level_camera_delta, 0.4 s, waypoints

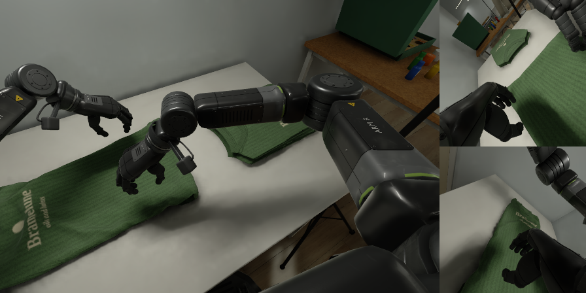R -175 467 243, -6 100 2, -91 -5 -41, 43, tips 15 18 124, 21 76 125, 4 76 125, -13 77 122, -28 79 109. L -309 468 424, -7 99 9, -91 -2 -41, 44, tips 15 -17 124, 21 -76 125, 4 -76 125, -13 -77 121, -28 -79 109. Base. Head -20 49. Camera 557, 2 79 62, 100 -2 0

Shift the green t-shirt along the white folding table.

R514551508501488497501t500500500i500501500m500500500r500500500l500500500 L540551508502488496501t500500500i500499500m500500500r500500500l500500500 B500500500
